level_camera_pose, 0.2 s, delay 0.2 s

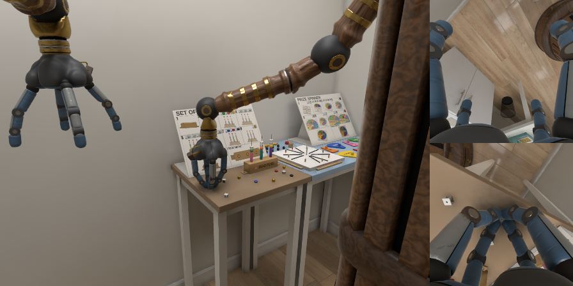R -29 407 842, 0 100 0, -23 0 97, 8, tips 0 -13 179, 13 0 179, 0 15 179, -15 0 179. L -359 135 587, 0 100 0, 79 0 62, 195, tips 0 110 179, 110 0 179, 0 -110 179, -110 0 179. Base. Camera 1225, -1 28 96, 100 2 0
R493602460500600500477500597008t500500500i500500500m500500500r500500500 L410534397500600500579500562195t500500500i500500500m500500500r500500500 B500500500

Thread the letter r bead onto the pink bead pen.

R493599461500600500477500597000t500505497i492500496m500492496r508500496
